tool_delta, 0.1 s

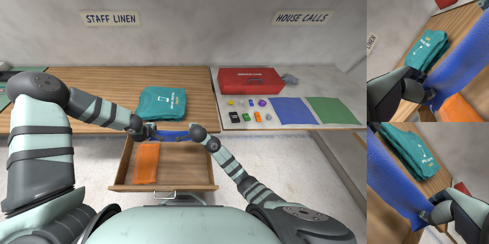R 44 615 346, -1 100 0, -1 0 100, 10, tips 14 30 104, 16 52 105, 3 52 105, -11 48 103. L -165 613 345, -1 100 0, 0 0 -100, 10, tips 14 -31 103, 19 -53 105, 4 -53 105, -11 -51 103. Base. Head 0 55. Camera 1517, 0 82 57, 100 0 0

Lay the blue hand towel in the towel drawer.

R500500500500500500490t502527487i501484494m501492497r500498499 L499500500500500500490t503475488i498516494m501508497r500502499 B500479500 E500499
